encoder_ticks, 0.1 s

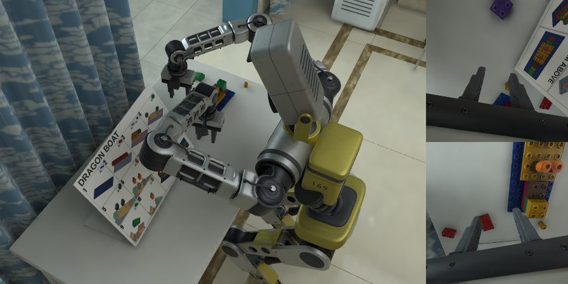R joints 104 23 -107 75 -74 83 127, 527 -119 94, 0 0 -100, -98 -20 0, 53. L joints 112 17 -104 111 107 -76 12, 345 9 101, 1 0 -100, 97 22 1, 40. Torso joints 235. Base. Camera -128 811 1274, 30 -54 -79, -88 -48 0
3237,2311,828,2899,1208,2990,3496,53,3323,2242,864,3313,3266,1184,2188,40,235,0,0,2048

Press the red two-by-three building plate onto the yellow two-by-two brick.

3192,2210,837,2772,1204,2981,3431,53,3323,2290,846,3396,3243,1202,2254,40,235,0,0,2048
